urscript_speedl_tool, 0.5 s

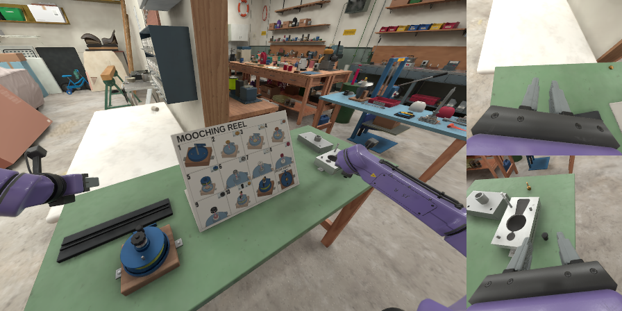R 482 416 488, 55 63 55, 71 0 -71, 50. L -455 356 346, -19 64 74, 97 0 25, 24. Base. Camera 494, 0 58 81, 100 0 0

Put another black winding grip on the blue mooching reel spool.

speedl(in_tool([-0.008, 0.000, 0.054, 0.01, 0.01, 0.01]), a=5) # right
rq_move(181) # right
speedl(in_tool([0.000, 0.000, 0.000, 0.00, 0.00, 0.00]), a=5) # left
rq_move(190) # left
set_base([0.000, 0.000, 0.000])
